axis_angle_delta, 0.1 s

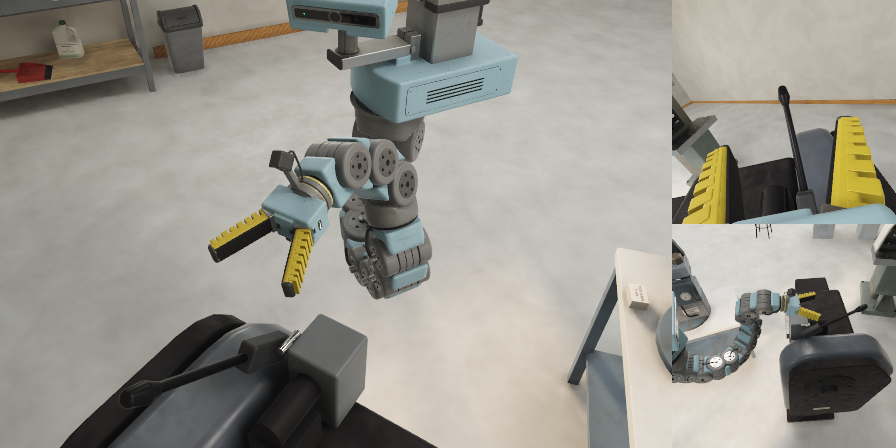R 596 434 1594, 84 50 -20, 51 -86 0, 92. Base. Camera 740 957 2122, -35 -68 -64, -89 46 1

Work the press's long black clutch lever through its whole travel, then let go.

done
